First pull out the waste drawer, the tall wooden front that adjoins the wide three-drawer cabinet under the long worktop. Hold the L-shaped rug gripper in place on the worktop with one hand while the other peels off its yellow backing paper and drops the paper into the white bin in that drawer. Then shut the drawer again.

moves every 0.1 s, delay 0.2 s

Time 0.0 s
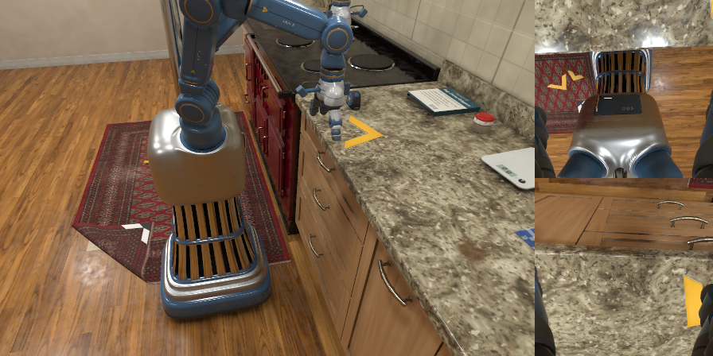C537 R534607456500600500482500598114t500428616i515570617m485570617e460535468 L555585553500600500518500402115t500572616i515429617m485429617e484552575

hold
R500503497502502499500t500505500i500494500m500494500
R501509491504505497500t500511500i500488500m500488500
R503515485506508495500t500511500
R504519480509511493500t500510499i500490499m500490499
R504521479510513492500t500510499i500490499m500490499
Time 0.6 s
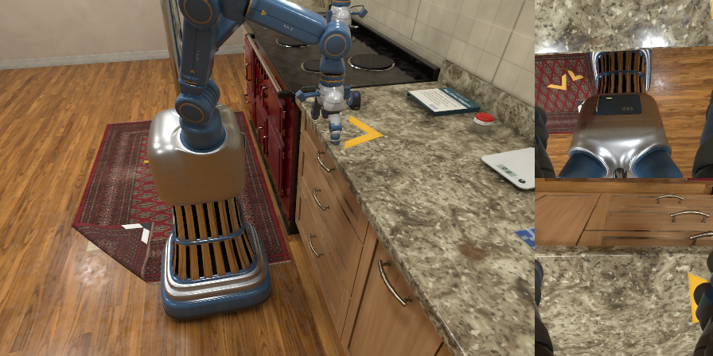C537 R535611453504600505489495599101t500437617i515561618m485561618e460536467 L555585553500600500518500402115t500572616i515429617m485429617e484552575

R504522478510513492500t500511500i500489500m500489500 L499499500
R503522478510513492500t500511500i500488500m500488500
R504522478510513492500t500512500i500488500m500488500
R504521478509512491500t500511500i500488500m500488500
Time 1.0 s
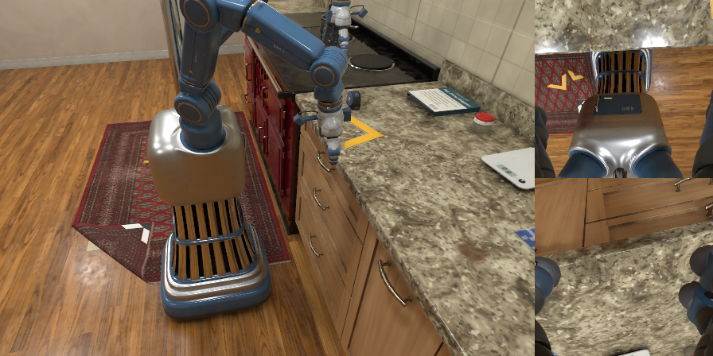C537 R537621443518597518507480598079t500448616i515550617m485550617e462538464 L555585553500600500518500402115t500572616i515429617m485429617e484551575

R504522478509512492500t500512500i500488500m500488500
R503522479510513492500t500512500i500488500m500488500
R504522479510513492500t500505500i500497500m500497500
R504522478510513492500t500508498i500494499m500494499
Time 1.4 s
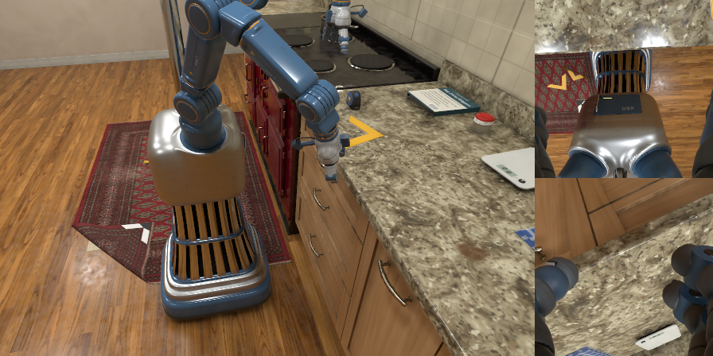C537 R538631434535590527521465591054t500460616i515537618m485537618e466542458 L555585553500600500518500402115t500572616i515429617m485429617e484551575

R504522478510512492500t500503500i500497500m500497500
R504522479509512492500t500505499i500496499m500496499
R504522479509513492500t500512496i500490497m500490497
R504521479510513491500t500502500i500498500m500498500
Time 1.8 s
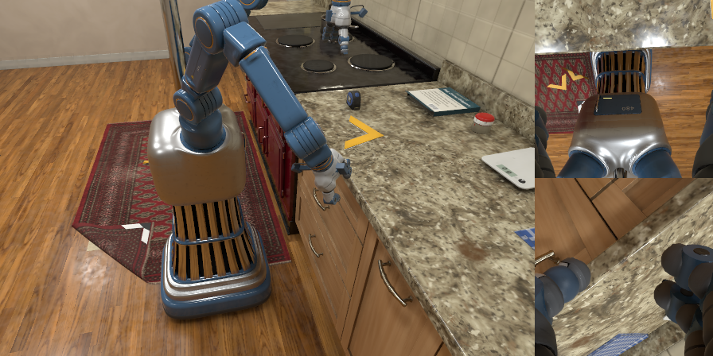C537 R540641424550581531532449580044t500466616i515533617m485533617e470549450 L555585553500600500518500402115t500572616i515429617m485429617e484551575

R504521479510513491500t500508498i500493499m500493499
R504522479510513492500t500496502i500502501m500502501
R504522479510513492500i500502501m500502501
R504522479510513492500
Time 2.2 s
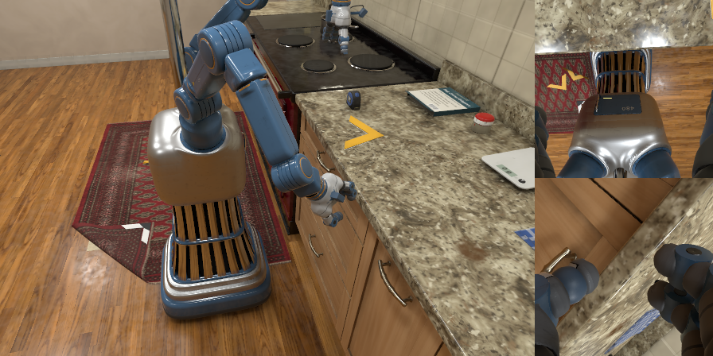C537 R542650414566568531539433564032t500473614i515528616m485528616e472558441 L555585553500600500518500402115t500572616i515429617m485429617e484551575

R504522479510512492500
R503522479510512492500
R504522479509513492500
R504522479509513492500
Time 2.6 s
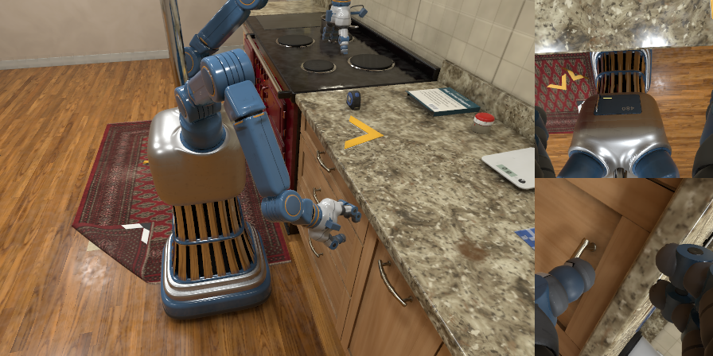C537 R543660405579555527540420545039t500468616i515530617m485530617e473571432 L555585553500600500518500402115t500572616i515429617m485429617e484551575

R504522479510513492500
R504522479510513492500
R504522479510513492500
R504522479510513492500
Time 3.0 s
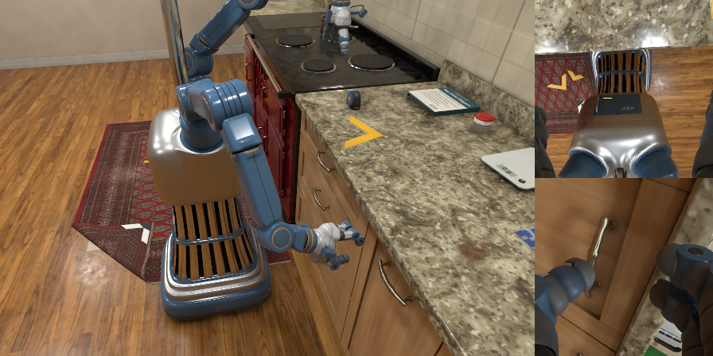C537 R545670396589541517537410525039t500468616i515530617m485530617e471585424 L555585553500600500518500402115t500572616i515429617m485429617e484551575

R504522480510513492500
R503520482508511493500
R503515486506509495500
R502509491504506497500
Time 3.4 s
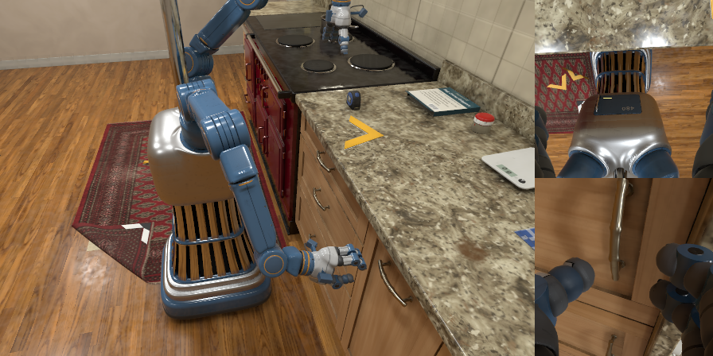C537 R547680387596529505529404505039t500468616i515530617m485530617e470600420 L555585553500600500518500402115t500572616i515429617m485429617e484551575

hold
hold
hold
hold
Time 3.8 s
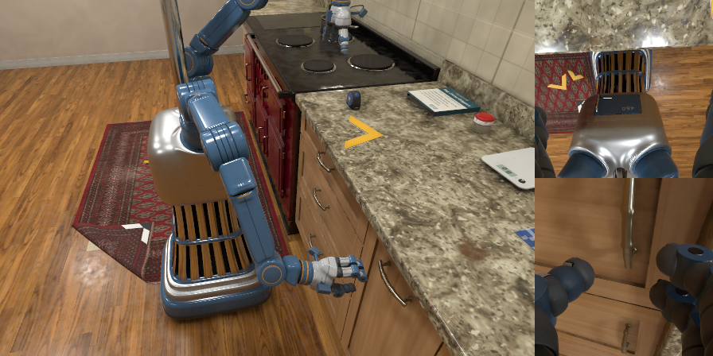C537 R547682385597526501526403500039t500468616i515530617m485530617e469604420 L555585553500600500518500402115t500572616i515429617m485429617e484551575

R507501500t500503500i500497500m500497500
R515503501t500505500i500495500m500495500
R523505501
R527506501t500505500i500495500m500495500 L500500500
R528506501t500502499i500498499m500498499
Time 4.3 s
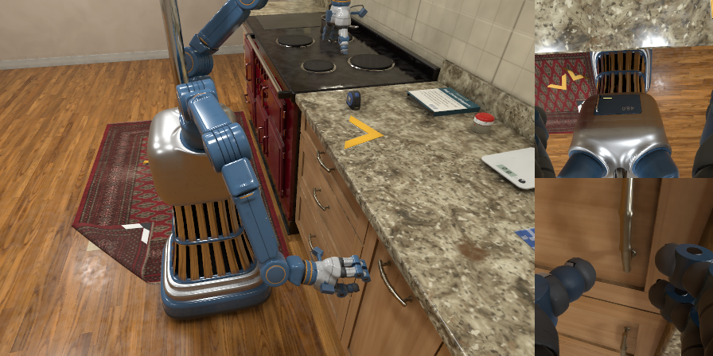C537 R551683385597526501526403501034t500471616i515528617m485528617e473607421 L555585553500600500518500402115t500572616i515429617m485429617e484551575

R528507501t500507497i500494498m500494498
R528507501t500501500i500499500m500499500
R528506501t500505498i500496499m500496499
R523505501t500507497i500494498m500494498
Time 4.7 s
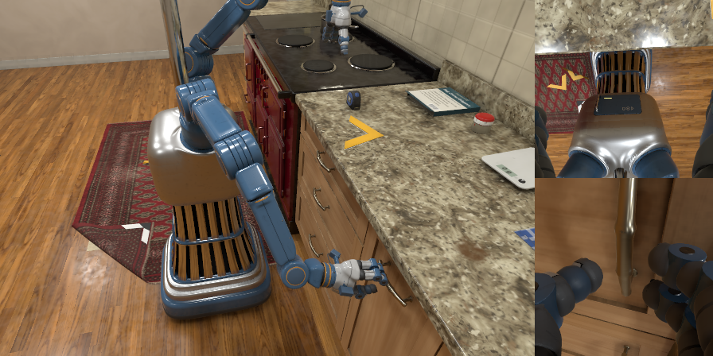C537 R564686385597526501526403501025t500476615i515524616m485524616e479615424 L555585553500600500518500402115t500572616i515429617m485429617e484552575

R516503501t500500501i500500501m500500501
R508501500t500501500i500499500m500498500
Rt500495503i500505503m500503502
R507502502i499506503
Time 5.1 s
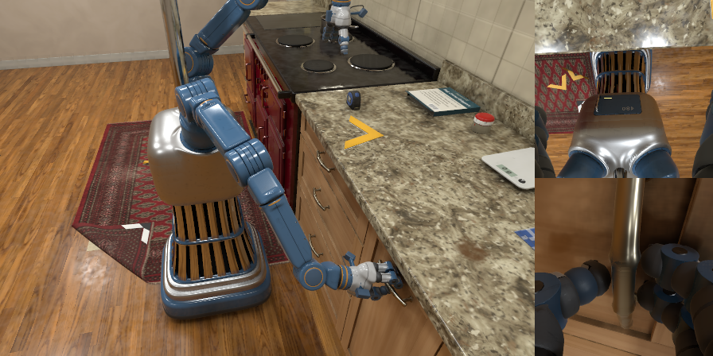C537 R572688385597526501526403501018t500479614i516519615m485521616e483621426 L555585553500600500518500402115t500572616i515429617m485429617e484552575

Ri499507504
Rt500501501i499503503m500498501 L502501500500501500500t500498500i500503500m500503500
Rt500505500i499499502m500495500 L503504499500505499500t500492500i500509500m500509500
Ri499497501m500494500 L505507499501509497500t500488500i500512500m500512500
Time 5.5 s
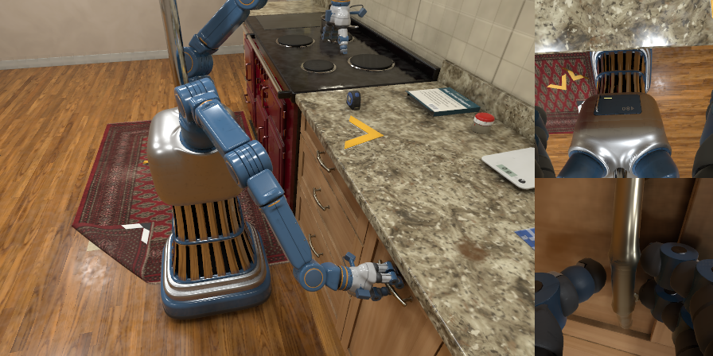C537 R571688384597525502525403501023t500476616i516520616m485523617e483621426 L555585553500600500518500402115t500572616i515429617m485429617e484552575

Rt500506500i499497501m500494500 L507510498502513495500t500489500i500511500m500511500
Rt500505500i500497501m500494500 L508511498502516494500t500489499i500510499m500510499
Rt500505500i501498501m500493501 L507512498501518494500t500489500i500511500m500511500
Rt500506500i501496504m500492502 L506512499501518494500t500489500i500511500m500511500
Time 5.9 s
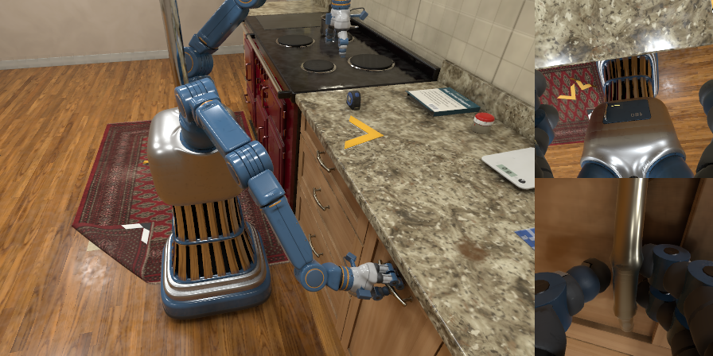C537 R573689385597525502525403501012t500481616i514514616m485518618e483622426 L557588552506600501502501400097t500561616i515441618m485441618e482549576

Rt500506500i501496504m500492501 L506512498502518494500t500488500i500512500m500512500
Rt500506500i501496503m500492499 L507512498502518494500t500489500i500512500m500512500
Rt500506500i501498501 L508512498502518494500t500489500i500511500m500511500
Rt500503498i500501501m500496498 L508512498502517494500t500488500i500512500m500512500
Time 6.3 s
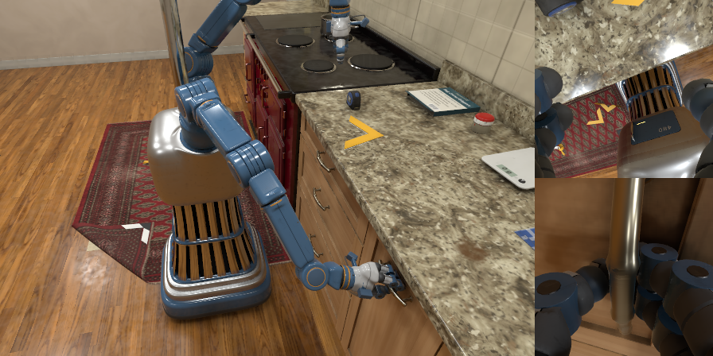C537 R573688385597526501526403501000t500487616i515507618m485512621e483621426 L560594551515599501475505403073t500548616i515453618m485453618e480547578

Rt500509493i500496497m500491495 L507512498501517494500t500488500i500512500m500512500
Rt500515487i500489493m500484491 L507512498501518494500t500488500i500512500m500512500
R498502500t500519483i501485490m500480487 L507513498502518494500t500487500i500513500m500513500
R494502499i500487491 L507513498502518494500t500487500i500513500m500513500
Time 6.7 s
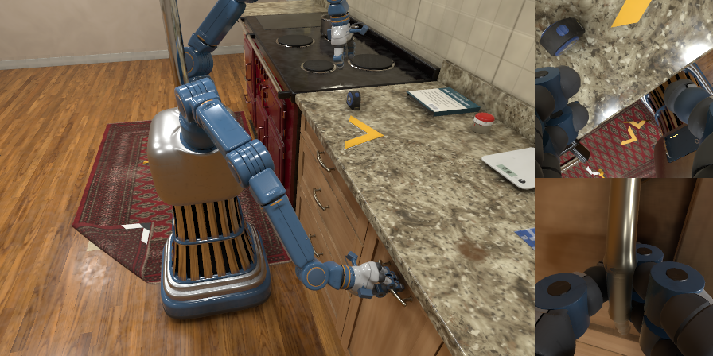C537 R573688385597526501526403501000t500491615i515503617m485507619e484621426 L563599550523597498451510414048t500536616i515465618m485465618e478546581

R491502499t500519485i500486490m500482487 L506512498502518494500t500487499i500513499m500513499
R489502498t500520485i500486489m500482487 L506512499502517494500t500493497i500506498m500506498
R488502498 L506513498501517494500t500497499i500503499m500503499
R487502498t500521484 L505513498501518494500t500498499i500502499m500502499
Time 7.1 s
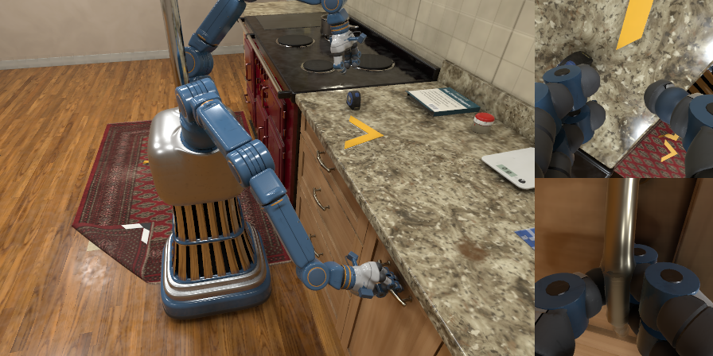C537 R573688385597526501526403501000t500492614i515501616m484504618e483620426 L566605550531595493430518430021t500522616i515478618m485478618e479546584

R486502497 L505513498501518494500t500491496i500508497m500508497
R485502497 L505513498502518493500t500500501i500501501m500501501
R485502497 L505514498502518493500t500499500i500501500m500501500
R485502497 L505514498501517494500t500494497i500506497m500506497
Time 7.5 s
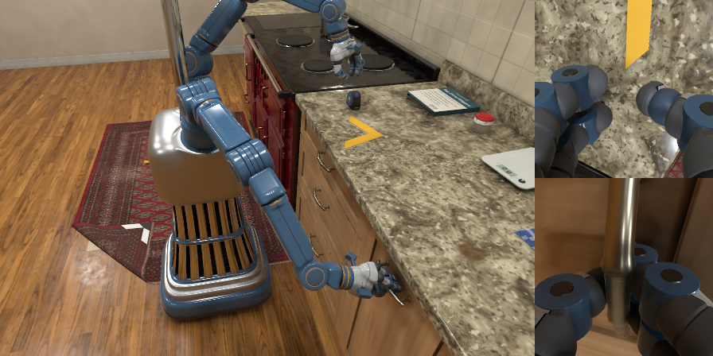C537 R572688384597526501526403501000t500492615i516501616m484504618e482620425 L569611549536592486416526452012t500517614i515483616m485483616e480548588

R483502497 L506515499501517494500t500501500i500501500m500501500
R479502496 L506515499502518494500t500495498i500505498m500505498
R467502493500500501500t500521482i499485489m501483488 L506515498502518494500t500503503i500498502m500498502
R454502491500501503500 L506515498502518494500t500500501i500500501m500500501
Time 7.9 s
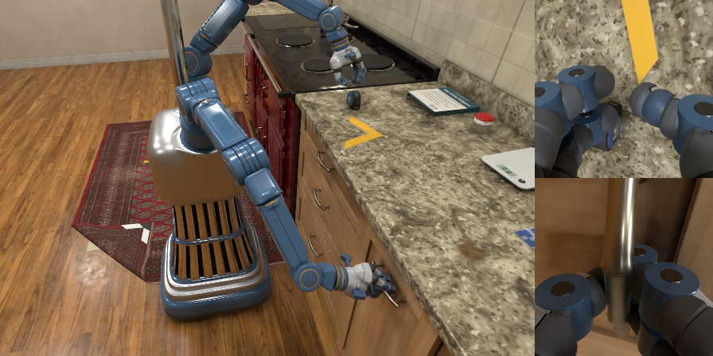C537 R567688384597526502526403501000t500492615i516501616m484504618e479618424 L572618548540589478409535476007t500515613i515485615m485485615e483551593

R446502489500501504500 L505516498501518494500t500503503i500497502m500497502
R444502488500500504500 L505515498501518494500i500498501m500498501
R446502489500500504500 L506516498502518494500t500502501
R448502489500501504500 L507516498502517494500
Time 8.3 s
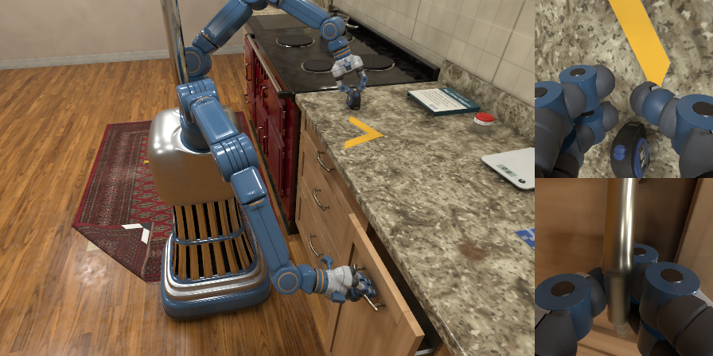C537 R550688380596529502529404500000t500492615i516501616m485504618e470611420 L575625547541586468410544503009t500516615i515485617m485485617e488557598

R448502489500501504500 L507516498502517494500
R447502489500501505500 L507515498501518494500
R446502489500500505500 L507516498501518494500
R447502489500500504500 L506516499502517494500
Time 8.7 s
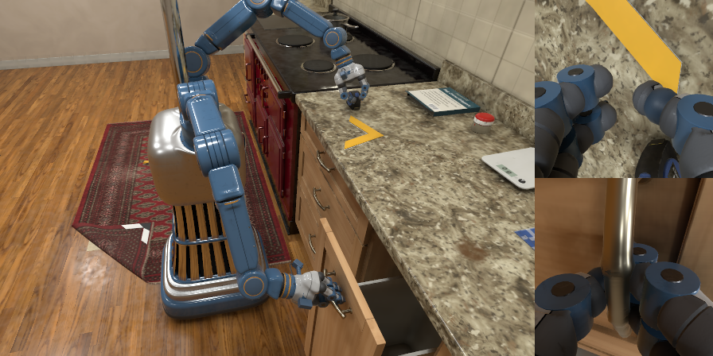C537 R530688377594534502534406501000t500493615i516501616m485504618e462606417 L578633546539583460418551527012t500518616i515483617m485483617e493565603

R447502488500501504500i497485489 L505512498502514495500
R447502488500501504500e483497497 L503508498501511496500
R446502488500501504500e482497498 L501505499500506498500
R446502488500501504500
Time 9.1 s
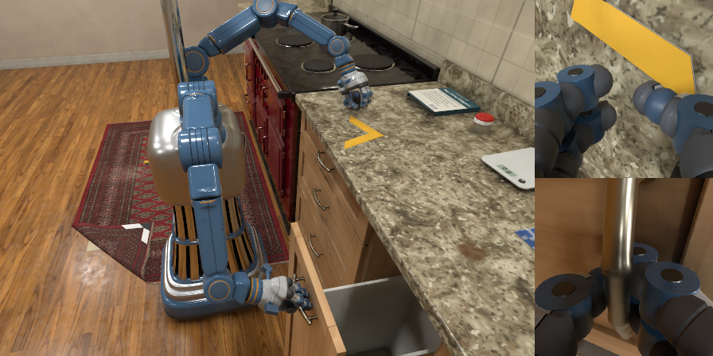C537 R510688373592539502539408501000t500493615i516501616m485504618e454604416 L581639545535581453431556546012t500518616i515483617m485483617e497573607

R447502488500501504500
R448501489500501504500
R456501490500501504500
R466501492
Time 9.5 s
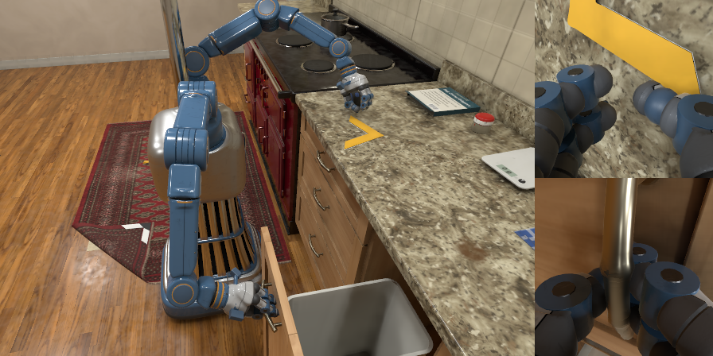C537 R489689369590544502544410501000t500493615i516501616m485504618e445604415 L581640545534581452433557548012t500518616i515483617m485483617e498574607

R481501496t501521482i496486489m501482487
R492501498
hold
hold
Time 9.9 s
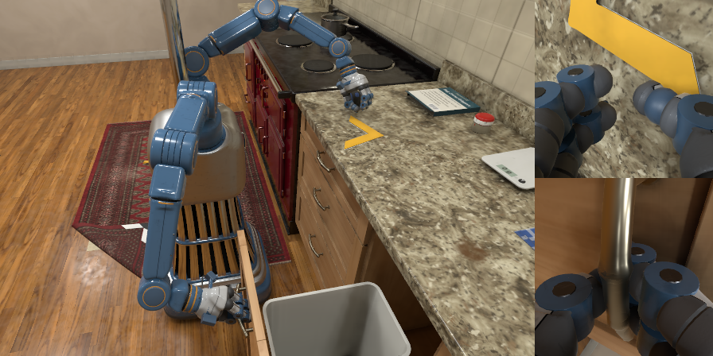C537 R478689367589546501546411501000t500494615i516500615m485504618e442605415 L581640545534581452433557548012t500518616i515483617m485483617e498574607

Rt500516487i496489492m501486490
Rt500506496i499496497m501495497
Rt500499500i500501500m500501500
Rt500498500
Rt500498499i499502501m500501500
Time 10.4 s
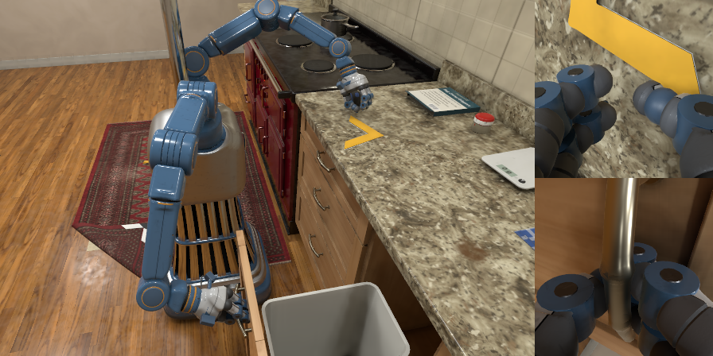C537 R478689367588547501547412501000t500494615i517500615m485505618e442605415 L581640545534581452433557548012t500518616i515483617m485483617e498574607

R498500500500500500500t500498499i499503502m501502501
Rt500494500i499508504m501505503
Rt500488501i498517502m501510501
Rt500484501i497527499m500514498
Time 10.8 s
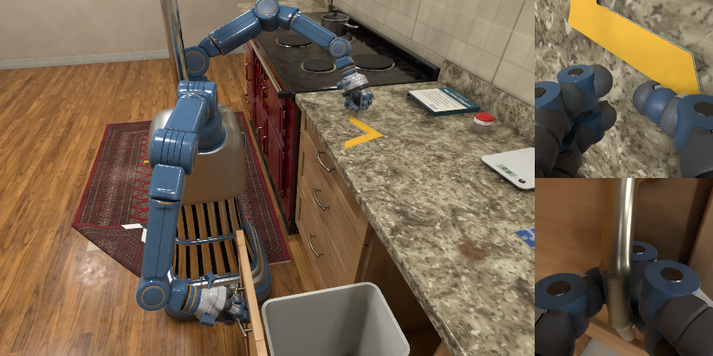C537 R477689367588547501547412501000t500491615i518501616m484507619e442604415 L581640545534581452433557548012t500518616i515483617m485483617e498574607

Rt500486501i497533495m500521497
Ri497533495m500514498
Ri498532498m500510500
Rt500498500i499525500
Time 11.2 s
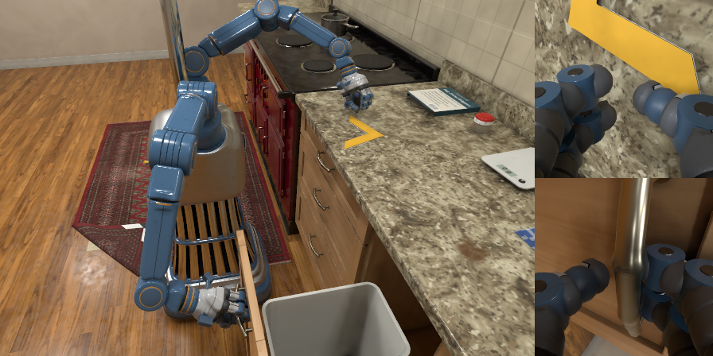C537 R476690367588547501547412501021t500476616i514518611m485520617e441605415 L581640545534581452433557548012t500518616i515483617m485483617e498574607

Ri500518502
Ri501511502
Ri502505503
R501498500i502502504
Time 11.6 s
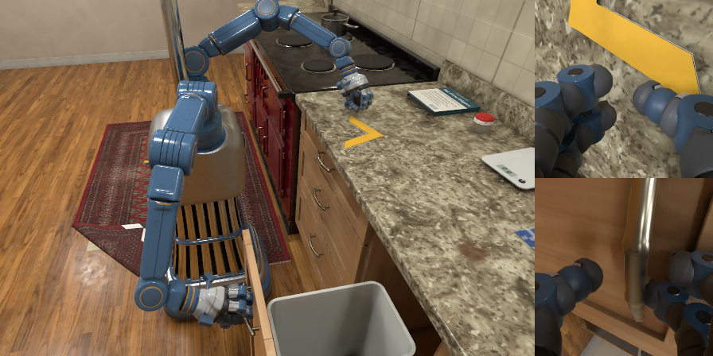C537 R477689367588547501547412501034t500474616i513537611m485525617e441605415 L581640545534581452433557548012t500518616i515483617m485483617e498574607

R491492500i502500504
R480485500i502497504
R472473499499498504500i501489504
R473463499498495507500i500487502
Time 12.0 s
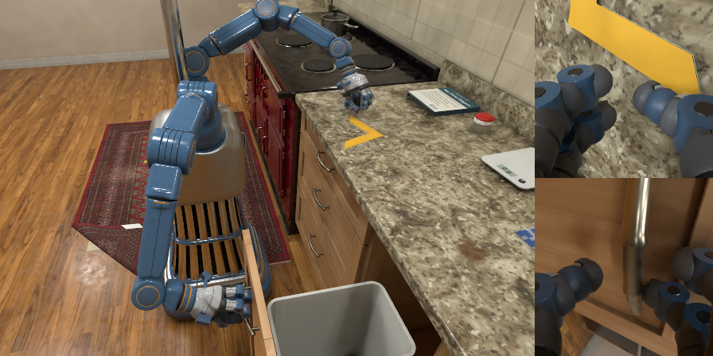C537 R473686367588547501547412501035t500474616i515539615m485525617e439602415 L582640545534581452433557548012t500518616i515483617m485483617e498574607

R485454499496492510500i500488501
R495451500495491513500
R501449500494490514500
R501449500494490515500
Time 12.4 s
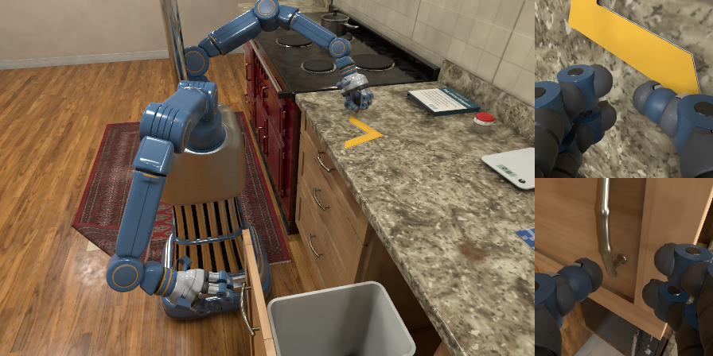C537 R465667367580560507559420511029t500474616i515527618m485525617e441585419 L581640545534581452433557548012t500518616i515483617m485483617e498574607

R501449501494490515500
R504451504495490514500
R511457514495490513500
R519464525496491512500
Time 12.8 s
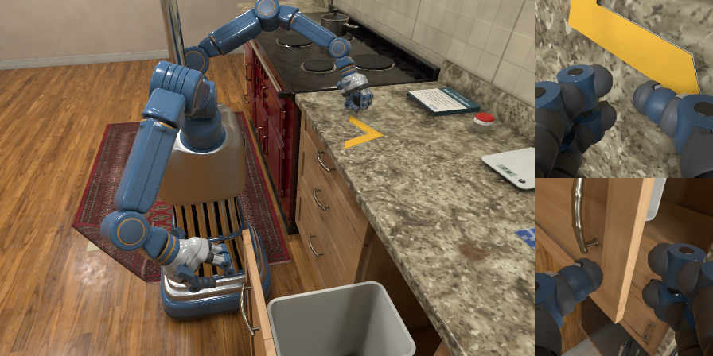C537 R466645367563577511572436527028t500474616i515525617m485525617e448567427 L581640545534581452433557548012t500518616i515483617m485483617e498574607

R525477534497494509500
R529489540498496505500
R530495542499497504500
R531497542499497504500
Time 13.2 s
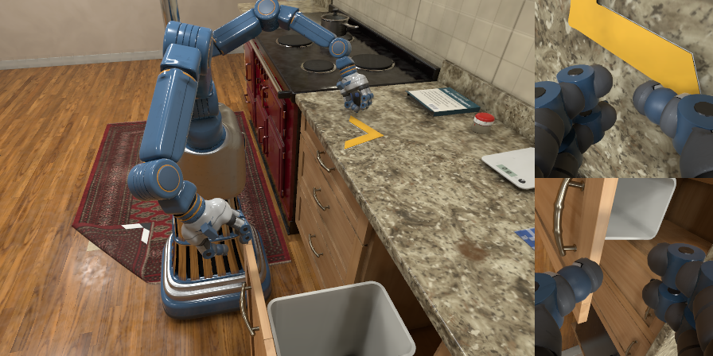C537 R477635381551585513577448537028t500474616i515525617m485525617e454551441 L581640545534581452433557548012t500518616i515483617m485483617e498574607

R531497543499497504500
R531497543499497503500
R530497542498497503500
R530497542498497504500
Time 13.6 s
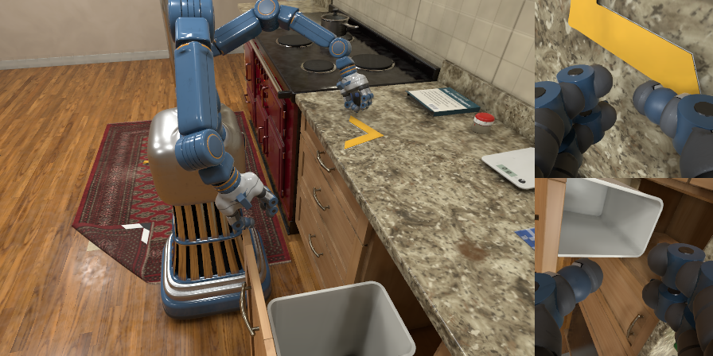C537 R491633400546588513578453541028t500474616i515525617m485525617e453541454 L581640545534581452433557548012t500518616i515483617m485483617e498574607

R531497543499498504500
R531497543499498503500
R531497542499497503500
R530497542499497504500
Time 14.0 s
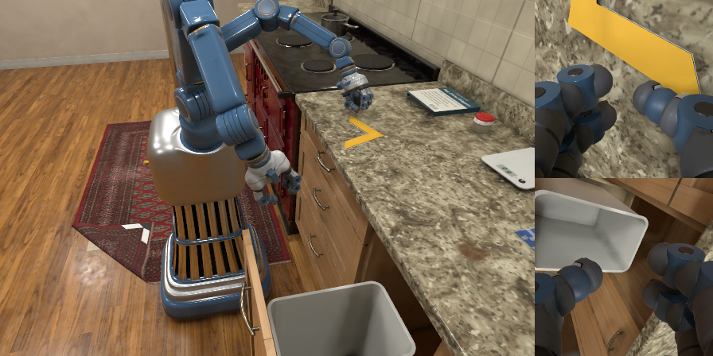C537 R505632418540591512579459545028t500474616i515525617m485525617e451536463 L581640545534581452433557548012t500518616i515483617m485483617e498574607

R530497542499498504500
R531496542499498503500
R531497543499497503500
R531497543499497504500
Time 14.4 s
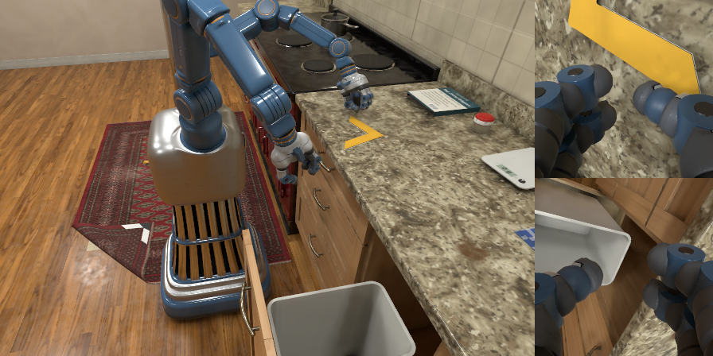C537 R519631436534593512580464549028t500474616i515525617m485525617e451534467 L581640545534581452433557548012t500518616i515483617m485483617e498574607

R531497542499498504500
R531497542499498503500
R530497542499498503500
R530497542499498504500
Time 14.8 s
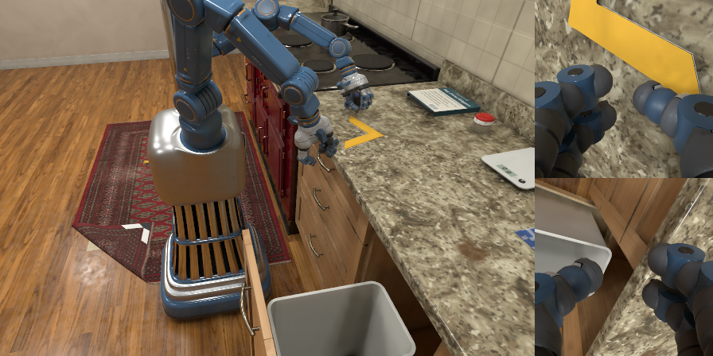C537 R533630455528595512579470553028t500474616i515525617m485525617e456535466 L581640545534581452433557548012t500518616i515483617m485483617e498574607

R531497543499498504500
R531497543499498503500
R530497543499498503500
R530497542499497503500
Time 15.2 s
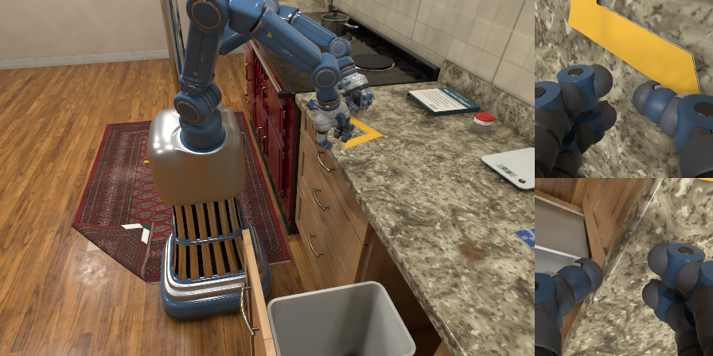C537 R547629473523597511579475556028t500474616i515525617m485525617e467539465 L581640545534581452433557548012t500518616i515483617m485483617e498574607

R531497542498497503500
R531498542498498504500
R530503542498497504500
R528508540498496505500
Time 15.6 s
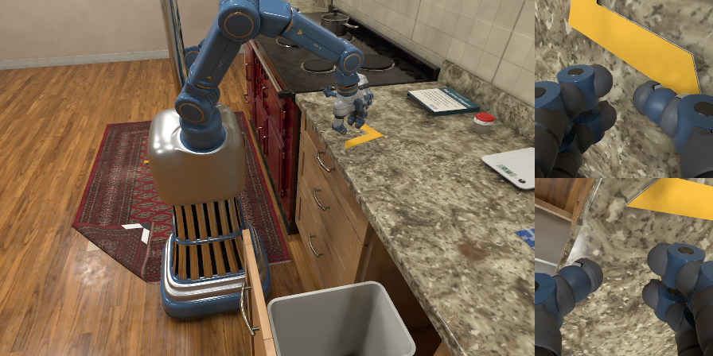C537 R561628492516598509578482560028t500474616i515525617m485525617e483545469 L581640545534581452433557548012t500518616i515483617m485483617e498574607

R523512532498496505500
R516513523499497504500
R508508511
R502502503
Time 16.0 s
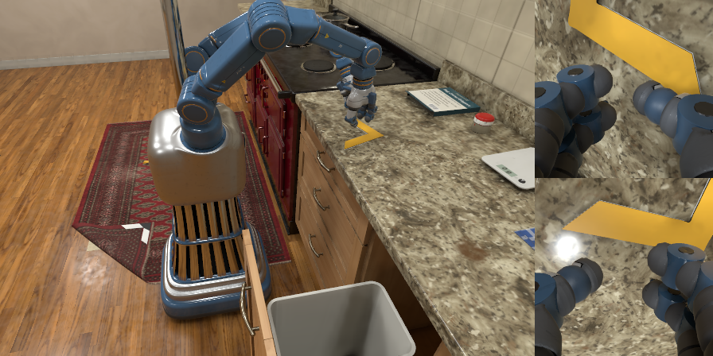C537 R572632506508599507576489564028t500474616i515525617m485525617e499554476 L582640545534581452433557548012t500518616i515483617m485483617e498574607

R499499500500500500500
hold
hold
hold
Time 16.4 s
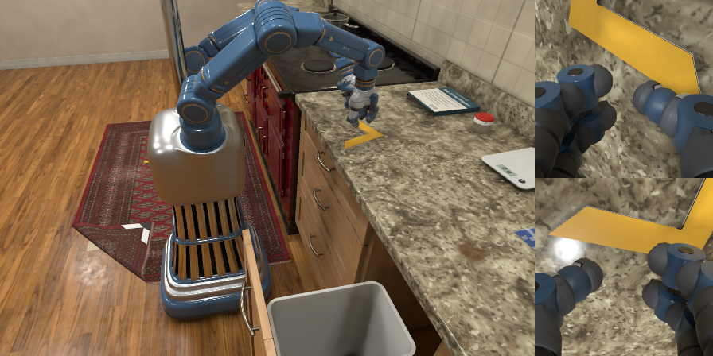C537 R573633507508599507576490565028t500474616i515525617m485525617e500555477 L581640545534581452433557548012t500518616i515483617m485483617e498574607

Rt500494503i500506502m500506502
Rt500479506i500521505m500521505
Rt500464503i500533503m500533503
Rt500460498i500540498m500540498
Ri500531496m500531496
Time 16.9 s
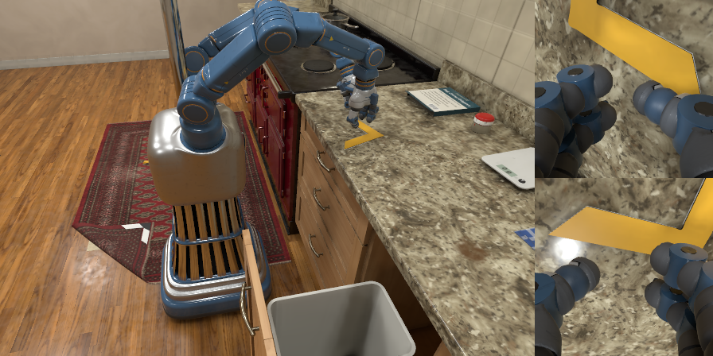C537 R573633507508599507576490565047t500464620i515534621m485534621e500554477 L581640545534581452433557548012t500518616i515483617m485483617e498574607

Rt500482494m500520495
Ri500510497
Rt500496498
R500500500
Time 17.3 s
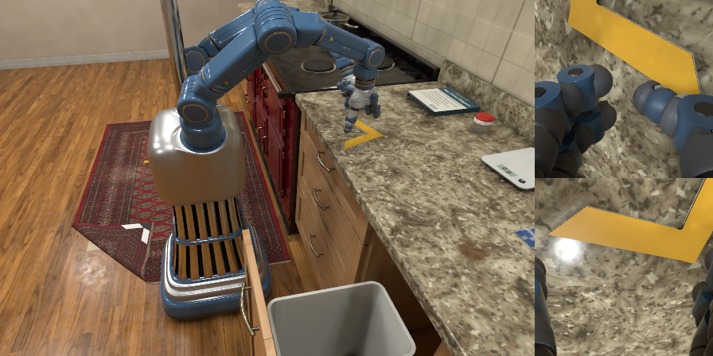C537 R573633507508599507576490565114t500431617i515568619m485568619e500554477 L581640545534581452433557548012t500518616i515483617m485483617e498574607

R501504500 L498502499
R501509501 L497505498
R501514502 L497508498
R502517503 L496509497
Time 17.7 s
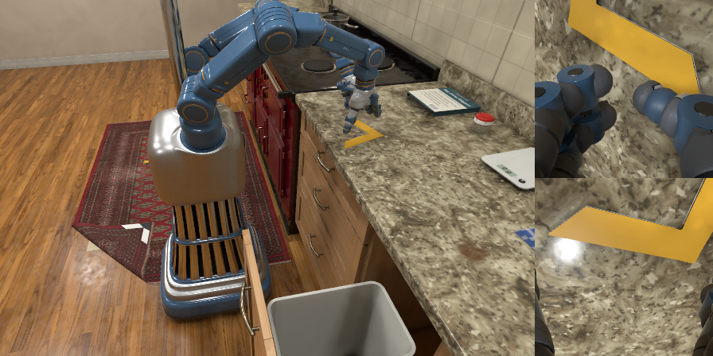C537 R573634507508599507575489565114t500428615i515570618m485570617e500555477 L581640545534581452433557548012t500518616i515483617m485483617e498574607

R502518504 L496508497
R502516504 L497507498
R502514503 L498507499
R502511502 L499508500
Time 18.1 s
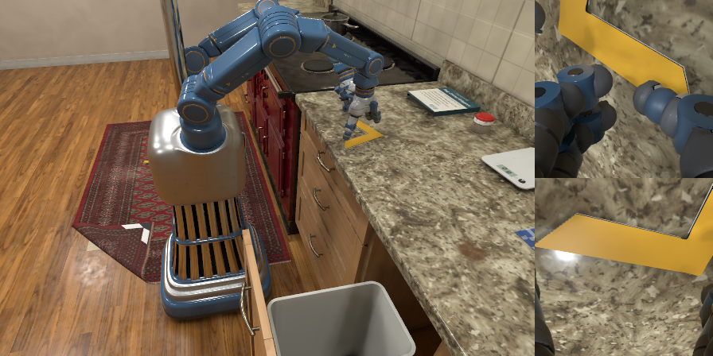C537 R574642508508599507576490565114t500428615i515570618m485571617e504558478 L580644544534581452433557548012t500518616i515483617m485483617e498575607

R500509501 L500509500
R499508500 L500509500
R500507500 L499507500
R500507500 L499507500
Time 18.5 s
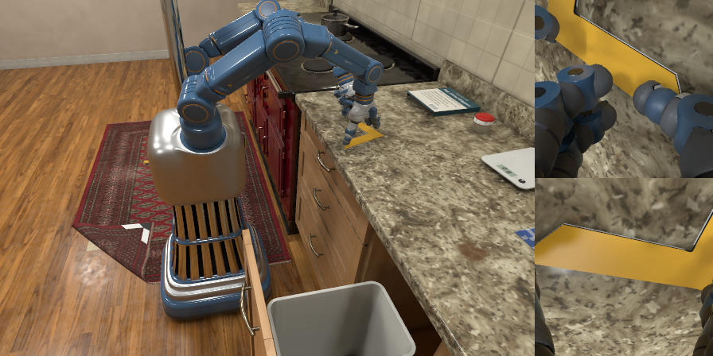C537 R575647509508599507575490565114t500428615i515570618m485571617e505560478 L580648544534581452433557548012t500518616i515483617m485483617e499577607

R500506500
R500505499 Lt500504502
R500505499 Lt500506503
hold
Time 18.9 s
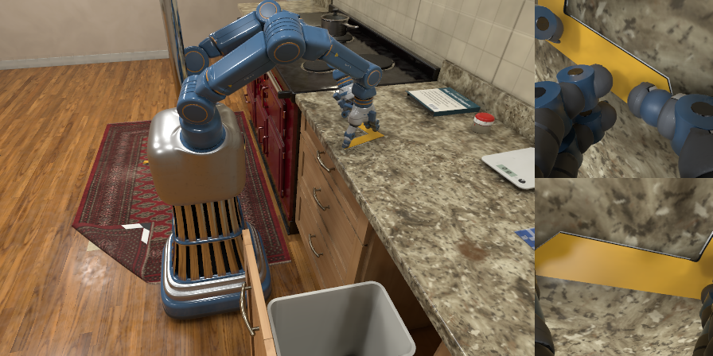C537 R574649509508599507576490565114t500427615i515570618m485571617e506561479 L579649544534581452434557548008t500514614i515483617m485483617e499577607

Rt500501501 Lt500507504
Lt500508504
Lt500509504
R500507500t500502501 Lt500509504
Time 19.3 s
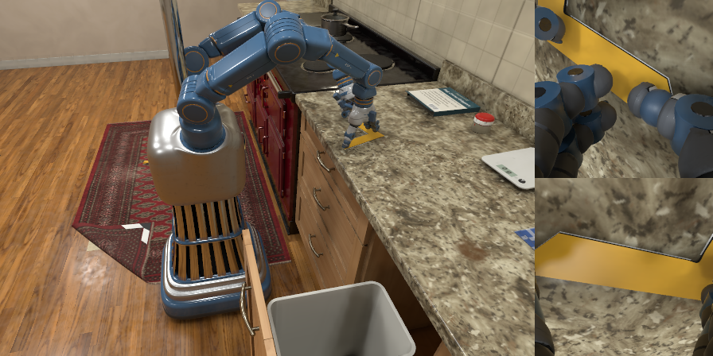C537 R575649509507600506576491565114t500427615i515570618m485571617e506561479 L579649544535581452434557548009t500515614i515483617m485483617e499577607

R501509500 L500505500t500510504
R502509503 Lt500510504
R504507506 Lt500511505
R506506508t500504502 Lt500511505
R507505509t500507504 Lt500512505
